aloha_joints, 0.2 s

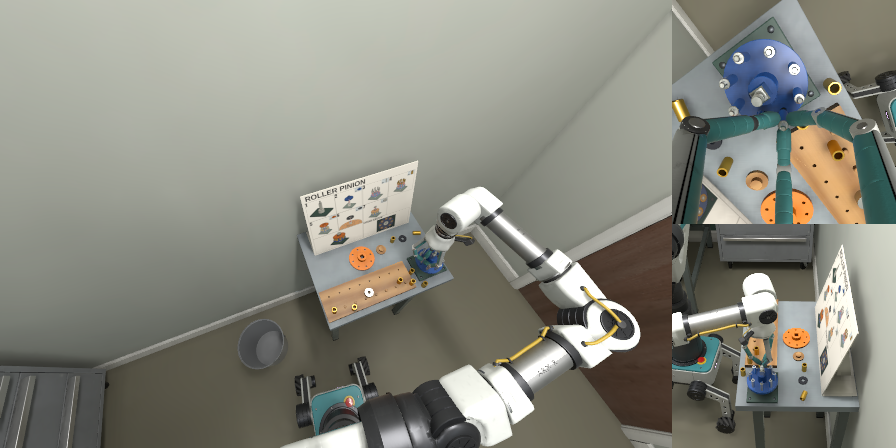R joints -37 100 54 105 -82 94 79, 468 -411 889, 0 0 -100, -56 83 0, 6, tips 0 -11 199, 8 4 200, -8 4 199. Torso joints 217. Base. Camera 195 -26 1723, 50 -12 -86, -24 -97 -1
[-0.648, 1.747, 0.942, 1.834, -1.431, 1.646, 1.381, 0.04, 0.000, -0.011, 0.199, 0.008, 0.004, 0.200, -0.008, 0.004, 0.199, 0.217, 0.000, 0.000, 0.000]

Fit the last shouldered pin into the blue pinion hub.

[-0.653, 1.741, 0.934, 1.839, -1.439, 1.635, 1.381, 0.00, 0.000, -0.004, 0.197, -0.003, -0.002, 0.195, 0.002, 0.000, 0.196, 0.217, 0.000, 0.000, 0.000]
